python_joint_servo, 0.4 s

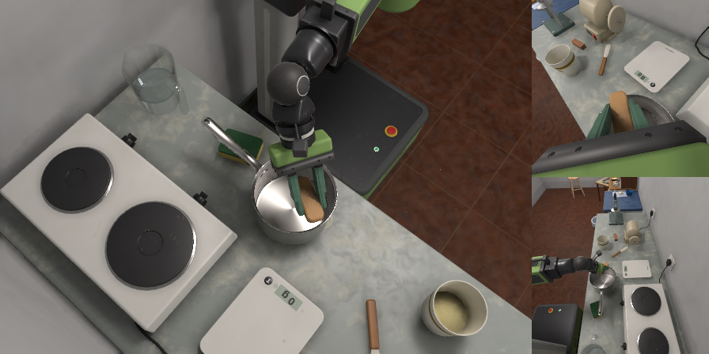R joints 82 21 30 -68 -56, 259 -614 971, 51 -31 -80, -52 -85 0, 35. Torso joints 677. Camera 397 -909 1852, -25 30 -92, 77 64 -1
arm.servo_j([1.424, 0.021, 0.519, -1.182, -0.980])
arm.gripper.move(0.035)
torso.move(0.677)

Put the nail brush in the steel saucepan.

arm.servo_j([1.456, 0.025, 0.520, -1.205, -1.016])
arm.gripper.move(0.025)
torso.move(0.678)
